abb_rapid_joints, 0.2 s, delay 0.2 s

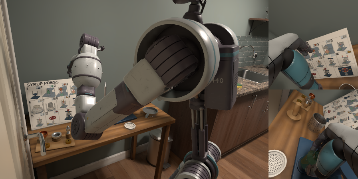R joints 21 51 -28 117 60 -59 -19, 521 -215 83, 1 0 -100, 59 81 1, 40, tips 21 25 153, 29 86 154, 6 84 155. L joints 51 5 -28 111 6 -110 30, 693 9 340, 0 0 -100, -100 0 0, 119, tips 21 13 152, 30 -130 154, 6 -130 154. Torso joints 545. Base. Camera -184 685 705, 52 -77 -37, -80 -59 8
T_ROB_R: MoveAbsJ [21.1,51.0,-27.9,116.9,59.7,-58.7,-18.7], vmax, fine, tool0;
T_ROB_R: g_MoveTo 39.5;
T_ROB_R: Set_thumb [21.1,25.1,153.2];
T_ROB_R: Set_index [29.4,85.9,154.4];
T_ROB_R: Set_middle [5.6,84.3,154.6];
T_ROB_L: MoveAbsJ [51.3,5.5,-28.0,110.6,6.1,-109.7,30.0], vmax, fine, tool0;
T_ROB_L: g_MoveTo 119.0;
T_ROB_L: Set_thumb [21.3,13.5,151.9];
T_ROB_L: Set_index [29.9,-129.6,153.6];
T_ROB_L: Set_middle [5.8,-130.1,154.5];
Set_torso [544.7];
Set_base [0.0,0.0,0.0];

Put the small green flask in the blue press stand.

T_ROB_R: MoveAbsJ [20.5,51.2,-27.9,116.5,59.9,-58.0,-19.3], vmax, fine, tool0;
T_ROB_R: g_MoveTo 24.8;
T_ROB_R: Set_thumb [22.2,40.8,150.3];
T_ROB_R: Set_index [29.1,75.7,151.9];
T_ROB_R: Set_middle [5.9,79.9,153.7];
Set_base [0.2,0.0,0.0];
